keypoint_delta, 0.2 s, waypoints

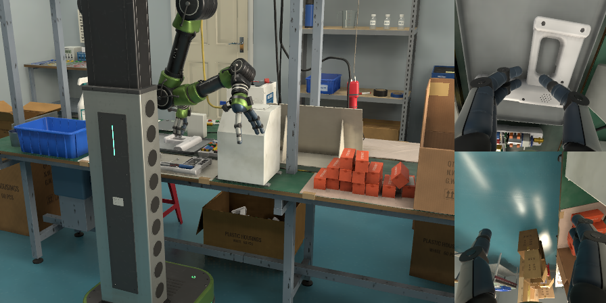R 76 474 1743, 26 95 -16, 52 0 85, 126, tips 0 -75 146, 12 74 147, -12 74 147. L -245 664 2485, -16 99 4, 36 2 93, 27, tips 0 23 146, 12 -21 146, -12 -21 146. Base. Camera 1468, 0 29 96, 100 1 0

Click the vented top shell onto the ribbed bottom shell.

R500500500 L493505507499501496498500506t500500500i500500500m500500500
